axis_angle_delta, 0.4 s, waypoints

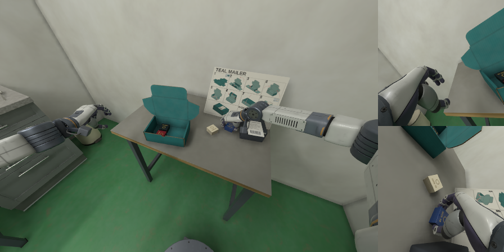R 669 -244 824, 25 -18 -95, 58 82 -1, 45, tips 15 18 124, 24 78 125, 7 78 125, -10 40 61, -21 40 55. L 569 370 973, 55 -12 -82, -83 1 -56, 43, tips 15 -18 125, 24 -76 126, 6 -76 126, -10 -40 67, -22 -39 59. Base. Head 0 43. Camera 133 -1 1340, 73 0 -68, -1 -100 0

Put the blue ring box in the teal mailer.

right position: 0.0 0.0 1.8; gripper: 3.0; thumb: 0.1 1.4 -0.2; index: -0.1 -0.8 0.0; middle: -0.1 -0.6 -0.1; ring: 0.0 0.0 -0.3; little: 0.0 0.0 -0.2
left position: 0.0 0.0 0.0; gripper: 4.3; thumb: 0.0 0.0 0.0; index: 0.0 0.0 0.0; middle: 0.0 -0.1 0.1; ring: 0.0 0.0 0.0; little: 0.0 0.0 0.0
base: 0.0 0.0 0.0
